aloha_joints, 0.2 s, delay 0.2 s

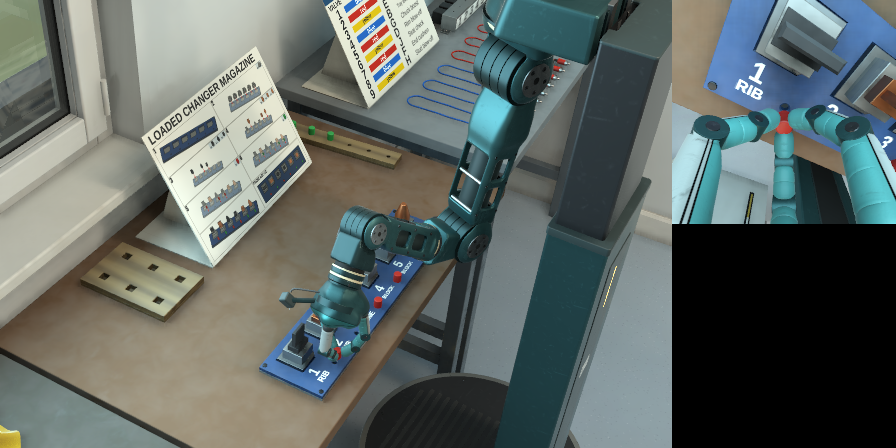R joints -66 3 120 16 -87 159, 194 337 47, 0 0 -100, 4 -100 0, 10, tips 0 -13 151, 12 7 151, -12 7 151. Torso joints 617. Base. Camera -347 1344 1264, 38 -68 -63, -85 -52 5
[-1.159, 0.055, 2.101, 0.283, -1.514, 2.767, 0.07, 0.000, -0.013, 0.151, 0.012, 0.007, 0.151, -0.012, 0.007, 0.151, 0.617, 0.000, 0.000, 0.000]

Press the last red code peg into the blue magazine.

[-1.156, 0.034, 2.060, 0.279, -1.441, 2.738, 0.00, 0.000, -0.002, 0.145, -0.004, -0.002, 0.141, 0.005, -0.003, 0.141, 0.617, 0.000, 0.000, 0.000]
